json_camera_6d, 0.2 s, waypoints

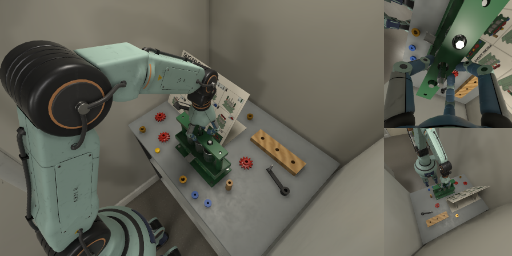R 40 16 736, 7 60 80, 78 -53 34, 39, tips 0 -38 147, 15 16 143, -15 16 143. Base. Camera 1659, -7 -57 -82
{"arm": {"position": [0.040, 0.016, 0.736], "rotation": [-0.628, -0.595, 0.502, 0.775, -0.535, 0.336], "gripper": 0.039, "thumb": [0.000, -0.038, 0.147], "index": [0.015, 0.016, 0.143], "middle": [-0.015, 0.016, 0.143]}, "base": [0.000, 0.000, 0.000]}

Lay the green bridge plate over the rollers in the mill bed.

{"arm": {"position": [0.041, 0.018, 0.739], "rotation": [-0.628, -0.595, 0.501, 0.775, -0.534, 0.337], "gripper": 0.024, "thumb": [0.000, -0.020, 0.142], "index": [0.014, 0.008, 0.141], "middle": [-0.014, 0.008, 0.141]}, "base": [0.000, 0.000, 0.000]}
